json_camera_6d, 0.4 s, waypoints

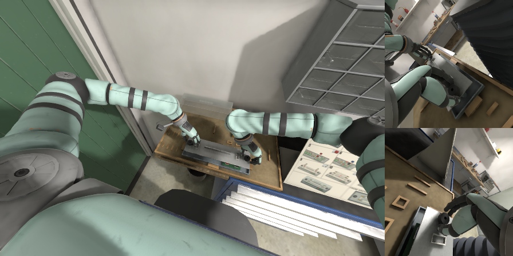R 237 128 549, -1 62 79, 78 49 -38, 31, tips 13 18 104, 20 62 105, 5 61 105. L -11 63 598, -1 61 79, -90 -35 26, 31, tips 12 -18 105, 21 -61 105, 6 -61 105. Base. Head 18 52. Camera 1561, 0 -61 -79
{"right": {"position": [0.237, 0.128, 0.549], "rotation": [0.625, -0.611, 0.486, 0.780, 0.494, -0.384], "gripper": 0.031, "thumb": [0.013, 0.018, 0.104], "index": [0.020, 0.062, 0.105], "middle": [0.005, 0.061, 0.105]}, "left": {"position": [-0.011, 0.063, 0.598], "rotation": [-0.433, 0.710, -0.556, -0.901, -0.348, 0.258], "gripper": 0.031, "thumb": [0.012, -0.018, 0.105], "index": [0.021, -0.061, 0.105], "middle": [0.006, -0.061, 0.105]}, "base": [0.000, 0.000, 0.000], "head": [0.315, 0.908]}

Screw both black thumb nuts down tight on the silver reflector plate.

{"right": {"position": [0.237, 0.127, 0.550], "rotation": [0.407, -0.723, 0.558, 0.913, 0.323, -0.249], "gripper": 0.032, "thumb": [0.013, 0.018, 0.104], "index": [0.020, 0.062, 0.105], "middle": [0.006, 0.062, 0.105]}, "left": {"position": [-0.010, 0.064, 0.597], "rotation": [-0.203, 0.776, -0.598, -0.979, -0.161, 0.123], "gripper": 0.031, "thumb": [0.012, -0.018, 0.105], "index": [0.021, -0.061, 0.105], "middle": [0.005, -0.061, 0.105]}, "base": [0.000, 0.000, 0.000], "head": [0.314, 0.908]}
